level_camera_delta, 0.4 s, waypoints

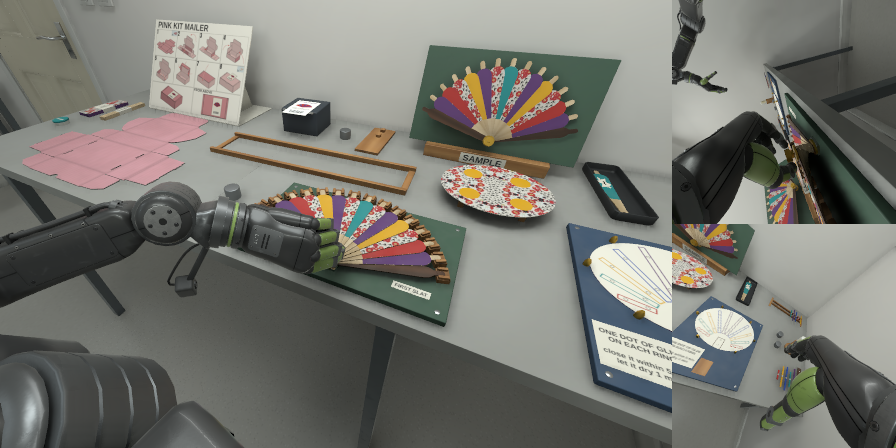R 557 88 34, 0 100 0, 58 0 82, 96, tips 15 -12 123, 21 106 124, 4 106 125, -13 107 122, -28 104 102. L -11 325 343, 58 46 67, -75 0 66, 13, tips 15 -27 124, 15 -67 125, 6 -43 74, -10 -40 66, -22 -39 60. Base. Head 35 40. Camera 1251, 0 64 77, 100 0 0

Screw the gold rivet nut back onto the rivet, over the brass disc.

R500500500 L500500501500500500487t500490498i500509498m500500499r500500499l501500499 B500500500
